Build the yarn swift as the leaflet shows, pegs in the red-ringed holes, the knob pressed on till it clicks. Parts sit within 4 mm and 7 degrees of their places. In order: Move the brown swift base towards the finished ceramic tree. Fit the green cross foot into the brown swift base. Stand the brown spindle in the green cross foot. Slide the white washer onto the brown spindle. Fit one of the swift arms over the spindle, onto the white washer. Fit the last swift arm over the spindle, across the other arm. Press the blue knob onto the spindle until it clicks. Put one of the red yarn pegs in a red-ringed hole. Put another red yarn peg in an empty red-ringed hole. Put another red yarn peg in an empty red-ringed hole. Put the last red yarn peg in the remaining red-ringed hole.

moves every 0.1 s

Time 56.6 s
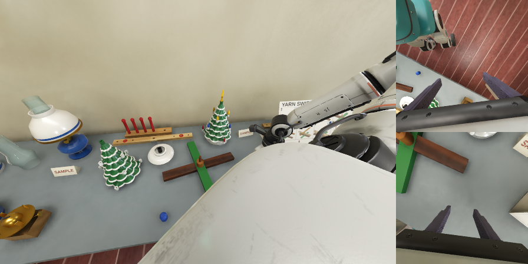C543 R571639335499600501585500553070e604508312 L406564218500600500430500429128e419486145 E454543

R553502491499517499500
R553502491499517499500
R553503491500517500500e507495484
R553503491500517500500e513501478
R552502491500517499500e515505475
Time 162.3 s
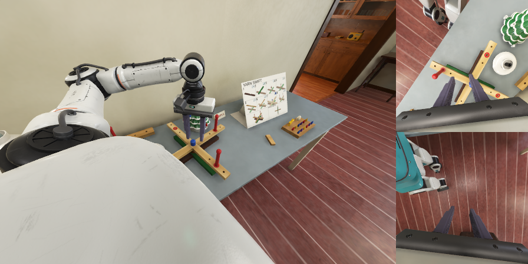C543 R591563208500600500597500525047e599530142 L494597347501600500403501523044e419540343 E552543

L448507517500490501500
L448507517499490501500
L448507518500490500500
L448507518500490500500
L448506517500490501500
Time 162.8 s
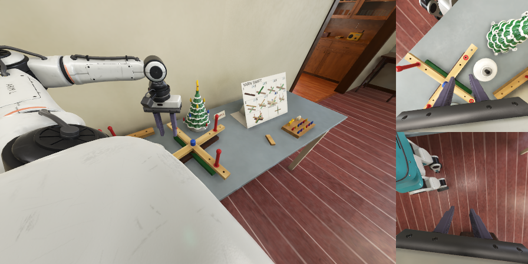C543 R591563208500600500597500525047e599530142 L466601356501600500400501505044e398526324 E552543

L449507517500490501500e482488471
L449507517500490501500
L448507517500490500500
L448507517501490500500
L449507517501490501500
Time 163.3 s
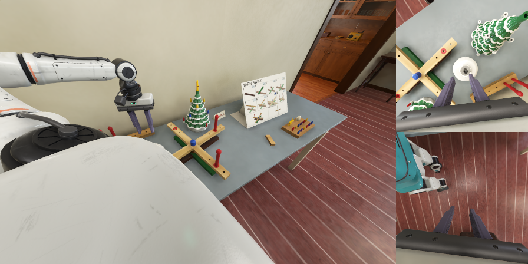C543 R591563208500600500597500525047e599530142 L440604364501600499401501487044e390520309 E552543

L448507517500490501500
L448507517500490501500e496502492
L449506517500490501500e497505496
L449507517500490501500
L448507517501490500500
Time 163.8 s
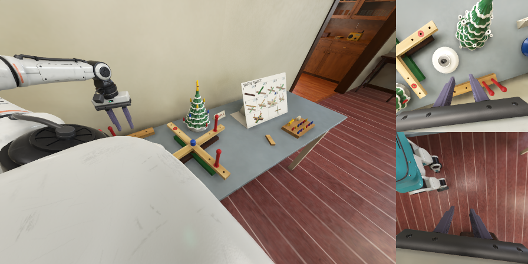C543 R591563208500600500597500525047e599530142 L409608375500600499406500467044e389521306 E552543

L449507517501490500500
L452506516500491501500
L457506515500492501500
L467505512501493501500
L476503508501495501500
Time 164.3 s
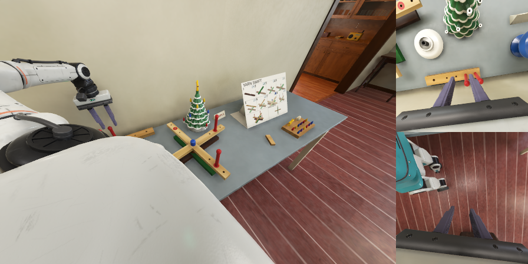C543 R591563208500600500597500525047e599530142 L385612383501600500412501452044e390525311 E552543

L488501504
L496500501
hold
hold
hold
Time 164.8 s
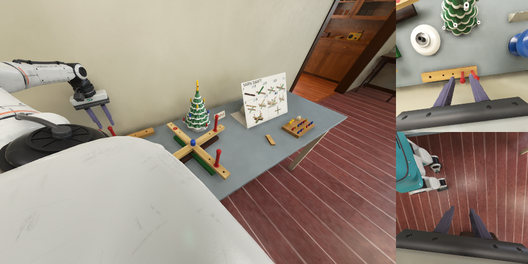C543 R591563208500600500597500525047e599530142 L382612384500600500413500450044e390525312 E552543

L496505509
L492512515
L494523512
L497529505
L499526501
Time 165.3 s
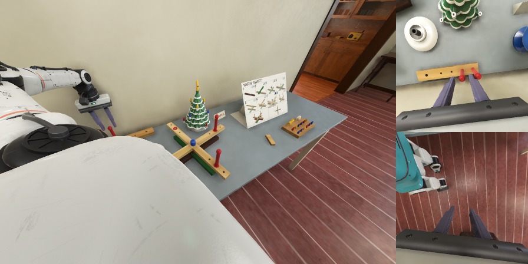C543 R591563208500600500597500525047e599530142 L379621388500600500413500450044e394530318 E552543

L500518500
L499509500
L500503500
hold
L500500500500499500460
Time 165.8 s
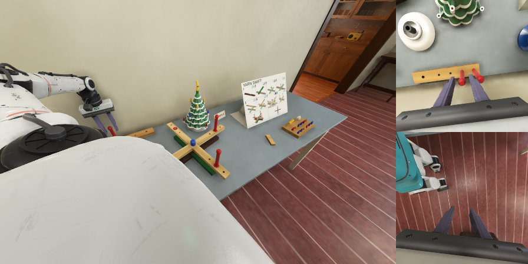C543 R591563208500600500597500525047e599530142 L379626388500600500413500450044e394532319 E552543

L500500500500499500460
L500500500500500500460
hold
hold
L500500500500500500477
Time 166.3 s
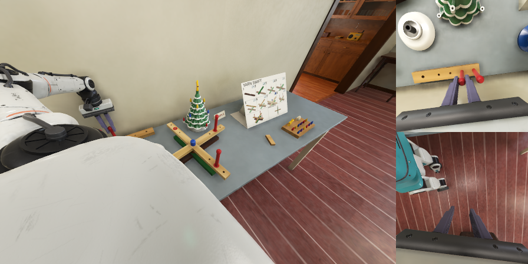C543 R591563208500600500597500525047e599530142 L379626388500600500413500450020e394532319 E552543

hold
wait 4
L500488500
L503475500500501500500
L514469503500506500500
L528470507500511500500
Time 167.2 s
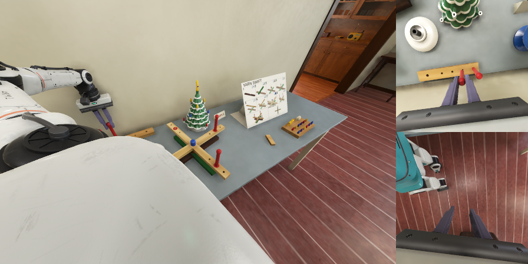C543 R591563208500600500597500525047e600530142 L382617389500600500412500453020e393529317 E552543

L539477509499514500500
L545484510499514500500
L548488512500514500500
L549489512500514500500
L549489511500514499500
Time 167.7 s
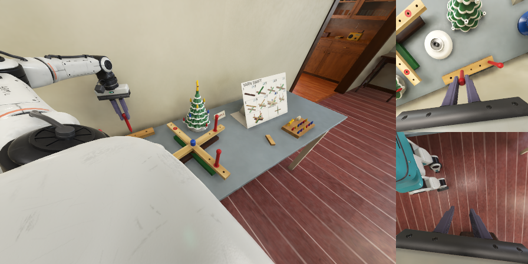C543 R591563208500600500597500525047e599530142 L406607395499600500402499478020e396527321 E552543

L549490511500514499500
L549490512500514500500
L549490512500514500500
L549490511500514499500
L549489511500514499500
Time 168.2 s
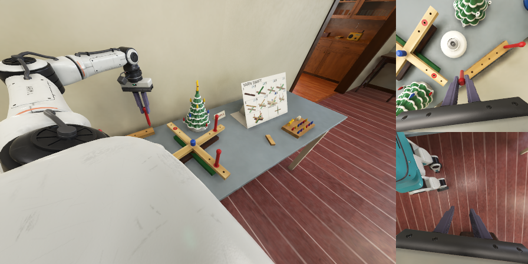C543 R591563208500600500597500525047e599530142 L433602401500600500400500505020e404532331 E552543

L549489512500514500500
L549490512500514500500
L549491511500514500500
L547494510500514500500
L540502505500513500500
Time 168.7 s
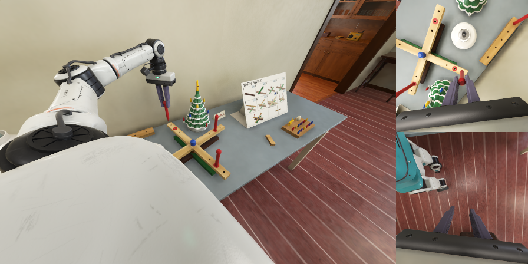C543 R591563208500600500597500525047e599530142 L459597407500600499405500531020e421540344 E552543

L531511500501511500500
L515516496501506500500
L503515494500502499500
L498509496
hold
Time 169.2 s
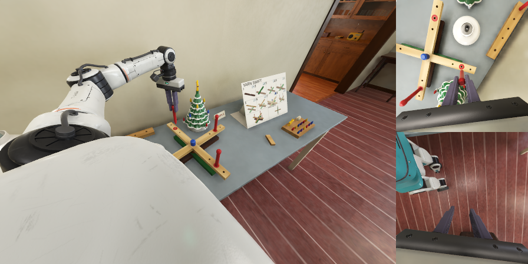C543 R591563208500600500597500525047e600530142 L467603405500600500409500541020e423542345 E552543

hold
hold
hold
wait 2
L499505498
L498509495
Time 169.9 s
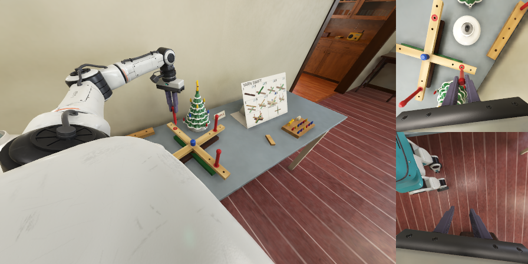C543 R591563208500600500597500525047e599530142 L467605405500600500409500541020e422542345 E552543

L497511494
L497511495
L497509496
L498505498
L499503499
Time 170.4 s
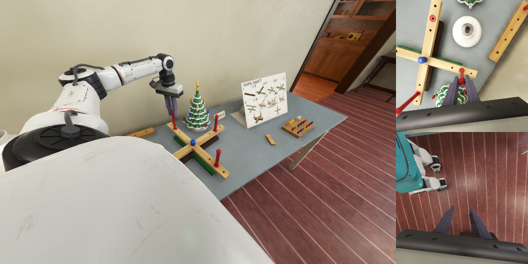C543 R591563208500600500597500525047e599530142 L465609403500600500409500541020e420541343 E552543

L500502499
L500502500
L500502500
L501503500
hold
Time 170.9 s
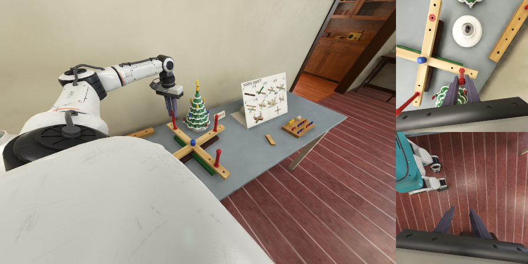C543 R591563208500600500597500525047e599530142 L466610402500600500409500541020e419541343 E552543

L500501500
hold
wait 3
L500502500
L500504500
L500505500
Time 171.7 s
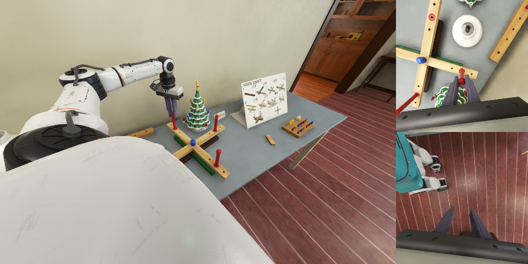C543 R591563208500600500597500525047e599530142 L465611402500600500409500541020e419541343 E552543

L500504500
L500504500
L500504500
hold
hold
L500500500
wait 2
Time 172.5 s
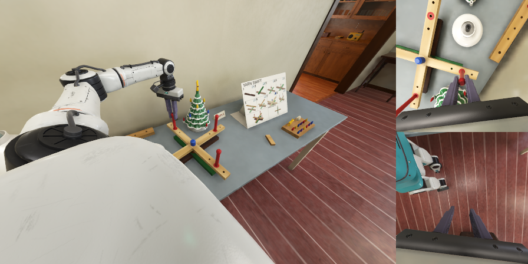C543 R591563208500600500597500525047e599530142 L465613402500600500409500541020e420542343 E552543

L500500500500501500516
hold
L500500500500500500500
hold
hold
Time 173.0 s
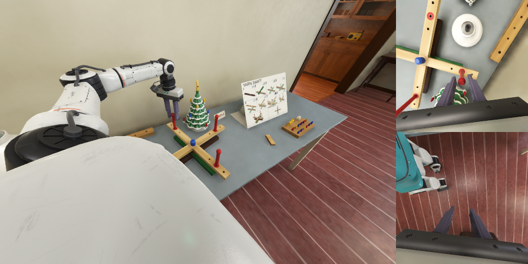C543 R591563208500600500597500525047e599530142 L465613402500600500409500541036e420542343 E552543

hold
hold
hold
L500486500
L500471500
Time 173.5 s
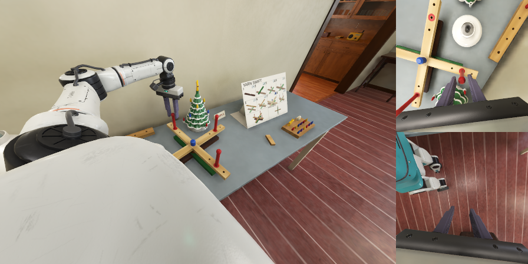C543 R591563208500600500597500525047e599530142 L465611402500600500409500541036e419541343 E552543

L499458499500499500500
L494455498500498500508
L476472494500493500500
L457494489500487500500
L448507486499485500500e465483474
